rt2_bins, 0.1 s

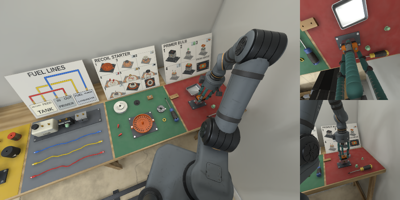R 553 11 92, 0 0 -100, 93 -37 0, 50. Camera 6 192 772, 51 18 -84, 33 -94 0

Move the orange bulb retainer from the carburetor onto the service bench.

0 128 128 129 128 128 128 167
